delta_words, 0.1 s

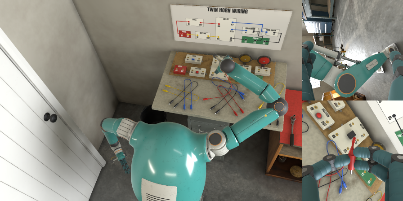R 208 1249 1066, 2 73 68, 73 -48 49, 4, tips 0 -12 129, 12 9 131, -12 9 131. L -477 1885 702, 40 38 -83, -21 93 32, 126, tips 0 75 145, 12 -74 147, -12 -74 147. Base. Camera 2340, -13 82 56, 99 16 0

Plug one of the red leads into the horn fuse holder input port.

R right 10 up 23 near 1 tipaway 11 ccw 4 tipright 8 close 4t500510495i500490494m500491496 L right 0 B500500500
